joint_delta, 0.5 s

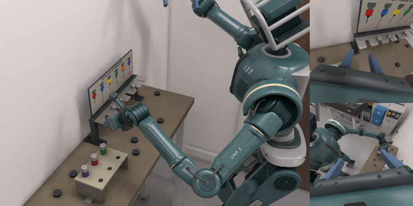R joints 110 32 -51 77 -42 98 -44, 377 -80 532, -21 77 -61, 89 41 21, 110. L joints 47 41 -32 99 -112 67 -9, 589 176 170, 57 -54 -62, -69 -72 0, 44. Torso joints 393. Base. Camera 285 1154 982, 12 -80 -59, -99 -15 1

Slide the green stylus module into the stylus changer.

L449575570414630501315500
